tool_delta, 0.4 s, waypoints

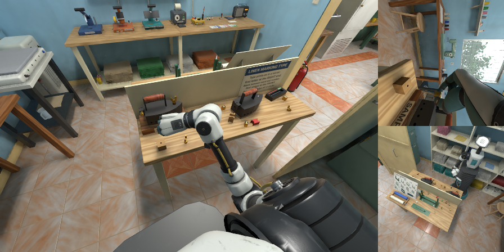R -103 459 392, -49 63 60, -83 -12 -55, 3, tips 15 33 124, 16 58 125, 7 44 64, -10 41 57, -22 41 52. Base. Head -29 47. Camera 613, 1 75 66, 100 -1 0

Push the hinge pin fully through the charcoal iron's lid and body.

R490473484513495534497t502512496i502489496m500501499r499501499l500501499
